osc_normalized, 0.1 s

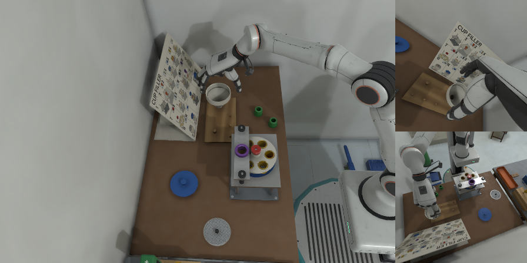R 666 -393 195, -2 -2 -100, 100 -6 -2, 130, tips 21 -9 176, 34 142 178, 9 142 178, -14 57 94, -30 56 84. Base. Camera 596 445 1173, 13 -53 -84, -99 -8 -10

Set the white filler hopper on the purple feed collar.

[0.024, -0.089, -0.065, 0.009, -0.002, 0.039, -0.90, 0.000, 0.000, 0.000, 0.000, 0.000, 0.000, 0.000, 0.000, 0.000, 0.000, 0.000, 0.000, 0.000, 0.000, 0.000, 0.000, 0.000, 0.000]
